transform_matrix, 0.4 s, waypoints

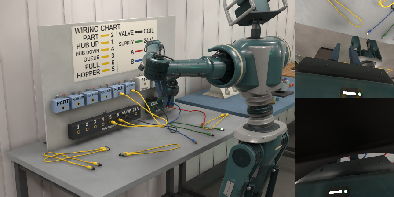R 627 -100 76, 28 0 -96, 0 -100 0, 24. L 297 309 279, -26 0 -96, 0 -100 0, 28. Base. Camera -848 1623 723, 66 -70 -26, -73 -68 -1
right matrix: 0.961 -0.002 0.276 0.627 -0.001 -1.000 -0.004 -0.100 0.276 0.003 -0.961 0.076; gripper: 0.024
left matrix: 0.965 0.002 -0.263 0.297 0.002 -1.000 -0.003 0.309 -0.263 0.002 -0.965 0.279; gripper: 0.028
base: 0.000 0.000 0.000

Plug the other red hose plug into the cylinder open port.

right matrix: 0.921 -0.286 0.264 0.597 -0.274 -0.958 -0.081 -0.102 0.276 0.003 -0.961 0.104; gripper: 0.028
left matrix: 0.965 0.002 -0.263 0.296 0.002 -1.000 -0.003 0.309 -0.263 0.002 -0.965 0.279
